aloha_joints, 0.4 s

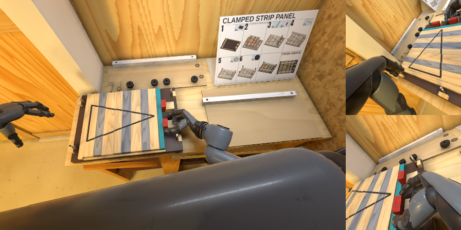R joints -19 42 -45 115 -12 -12 113, 384 -50 59, 11 89 -45, 95 -23 -22, 29, tips 17 15 123, 26 77 125, 6 44 80, -13 41 69. L joints -25 48 22 131 73 -74 -27, 400 378 191, 1 0 -100, -78 62 -1, 96, tips 17 13 122, 29 -106 123, 6 -107 125, -18 -107 121. Torso joints 833. Base. Head -12 63. Camera 111 -13 678, 44 -9 -89, -21 -98 0
[-0.444, 0.833, 0.387, 2.293, 1.275, -1.288, -0.467, 1.00, 0.017, 0.013, 0.122, 0.029, -0.106, 0.123, 0.006, -0.107, 0.125, -0.018, -0.107, 0.121, -0.338, 0.725, -0.780, 2.004, -0.212, -0.211, 1.967, 0.30, 0.017, 0.015, 0.123, 0.026, 0.077, 0.125, 0.006, 0.044, 0.080, -0.013, 0.041, 0.069, 0.833, 0.000, 0.000, 0.000, -0.209, 1.102]

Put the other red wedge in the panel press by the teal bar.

[-0.445, 0.833, 0.388, 2.294, 1.275, -1.288, -0.466, 1.00, 0.017, 0.013, 0.122, 0.029, -0.106, 0.123, 0.006, -0.107, 0.125, -0.018, -0.107, 0.121, -0.336, 0.775, -0.765, 2.082, -0.190, -0.267, 1.984, 0.31, 0.017, 0.014, 0.123, 0.027, 0.077, 0.125, 0.006, 0.044, 0.077, -0.013, 0.041, 0.068, 0.833, 0.000, 0.000, 0.000, -0.211, 1.099]
